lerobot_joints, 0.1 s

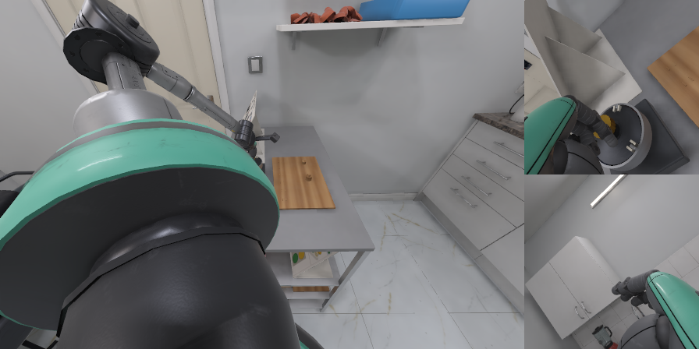R joints 50 12 7 128 13 -70 74, 510 -247 642, 82 57 4, 51 -76 40, 96, tips 15 -12 123, 21 106 124, 4 106 125, -13 107 122, -28 104 102. L joints 18 120 -62 110 -130 35 -79, 277 646 120, -3 3 -100, -46 -89 -1, 20, tips 15 -20 124, 16 -66 124, 6 -43 74, -10 -40 66, -21 -39 59. Torso joints 351. Base. Head 63 40. Camera 53 75 568, 33 69 -65, 89 -45 -3
{"right_j1.pos": 49.6, "right_j2.pos": 12.5, "right_j3.pos": 7.0, "right_j4.pos": 127.8, "right_j5.pos": 13.2, "right_j6.pos": -70.3, "right_j7.pos": 74.3, "right_grip.pos": 100, "right_thumb_x.pos": 15.0, "right_thumb_y.pos": -12.0, "right_thumb_z.pos": 123.1, "right_index_x.pos": 21.1, "right_index_y.pos": 105.6, "right_index_z.pos": 124.2, "right_middle_x.pos": 3.9, "right_middle_y.pos": 106.3, "right_middle_z.pos": 125.3, "right_ring_x.pos": -12.5, "right_ring_y.pos": 106.7, "right_ring_z.pos": 121.6, "right_little_x.pos": -28.1, "right_little_y.pos": 104.4, "right_little_z.pos": 102.2, "left_j1.pos": 17.6, "left_j2.pos": 120.1, "left_j3.pos": -61.8, "left_j4.pos": 109.9, "left_j5.pos": -129.7, "left_j6.pos": 35.4, "left_j7.pos": -78.9, "left_grip.pos": 21, "left_thumb_x.pos": 15.0, "left_thumb_y.pos": -20.1, "left_thumb_z.pos": 124.3, "left_index_x.pos": 16.1, "left_index_y.pos": -66.4, "left_index_z.pos": 124.4, "left_middle_x.pos": 6.0, "left_middle_y.pos": -43.4, "left_middle_z.pos": 74.0, "left_ring_x.pos": -9.7, "left_ring_y.pos": -39.7, "left_ring_z.pos": 66.4, "left_little_x.pos": -21.5, "left_little_y.pos": -39.4, "left_little_z.pos": 59.1, "t1.pos": 351.0, "forward.pos": 0.0, "left.pos": 0.0, "turn_left.pos": 0.0, "pan.pos": 63.2, "tilt.pos": 39.5}

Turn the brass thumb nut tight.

{"right_j1.pos": 49.6, "right_j2.pos": 12.4, "right_j3.pos": 6.8, "right_j4.pos": 127.8, "right_j5.pos": 13.0, "right_j6.pos": -70.2, "right_j7.pos": 74.4, "right_grip.pos": 100, "right_thumb_x.pos": 14.9, "right_thumb_y.pos": -12.0, "right_thumb_z.pos": 123.1, "right_index_x.pos": 21.1, "right_index_y.pos": 105.6, "right_index_z.pos": 124.3, "right_middle_x.pos": 3.9, "right_middle_y.pos": 106.3, "right_middle_z.pos": 125.3, "right_ring_x.pos": -12.6, "right_ring_y.pos": 106.7, "right_ring_z.pos": 121.6, "right_little_x.pos": -28.1, "right_little_y.pos": 104.3, "right_little_z.pos": 102.2, "left_j1.pos": 17.6, "left_j2.pos": 121.0, "left_j3.pos": -63.5, "left_j4.pos": 109.1, "left_j5.pos": -129.4, "left_j6.pos": 33.2, "left_j7.pos": -79.2, "left_grip.pos": 22, "left_thumb_x.pos": 15.0, "left_thumb_y.pos": -20.2, "left_thumb_z.pos": 124.3, "left_index_x.pos": 14.6, "left_index_y.pos": -69.6, "left_index_z.pos": 124.5, "left_middle_x.pos": 6.2, "left_middle_y.pos": -43.3, "left_middle_z.pos": 73.9, "left_ring_x.pos": -9.8, "left_ring_y.pos": -39.7, "left_ring_z.pos": 66.5, "left_little_x.pos": -21.3, "left_little_y.pos": -39.4, "left_little_z.pos": 58.9, "t1.pos": 351.0, "forward.pos": 0.1, "left.pos": 0.0, "turn_left.pos": 0.0, "pan.pos": 63.2, "tilt.pos": 39.5}
